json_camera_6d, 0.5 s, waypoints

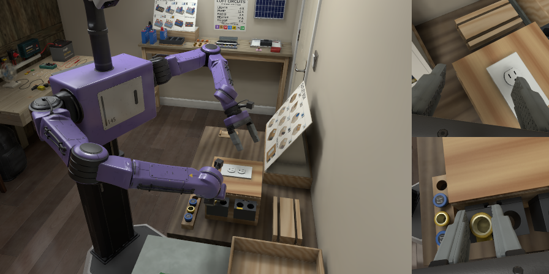R 26 211 1142, 10 37 92, 98 11 -14, 30. L 165 25 1268, 41 91 0, -76 34 -56, 83. Base. Camera 934, 1 -84 -54
{"right": {"position": [0.026, 0.211, 1.142], "rotation": [0.152, -0.923, 0.354, 0.984, 0.107, -0.145], "gripper": 0.030}, "left": {"position": [0.165, 0.025, 1.268], "rotation": [0.505, -0.230, -0.832, -0.757, 0.345, -0.555], "gripper": 0.083}, "base": [0.000, 0.000, 0.000]}

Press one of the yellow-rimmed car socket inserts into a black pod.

{"right": {"position": [0.026, 0.208, 1.140], "rotation": [0.150, -0.923, 0.355, 0.984, 0.103, -0.149], "gripper": 0.041}, "left": {"position": [0.164, 0.021, 1.265], "rotation": [0.506, -0.229, -0.832, -0.757, 0.345, -0.555], "gripper": 0.083}, "base": [0.000, 0.000, -0.001]}
